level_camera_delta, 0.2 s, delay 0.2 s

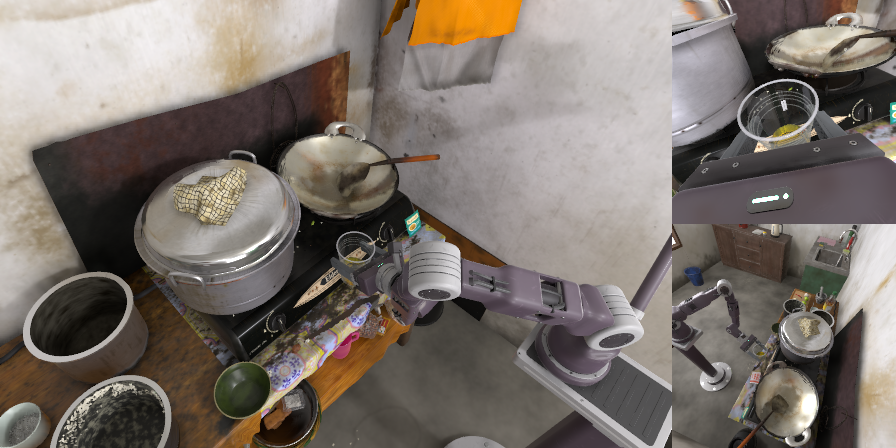R 46 824 629, -52 43 74, 82 0 58, 78. Camera 1021, 1 75 66, 100 -1 0

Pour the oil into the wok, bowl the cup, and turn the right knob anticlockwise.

R501406520500497501499
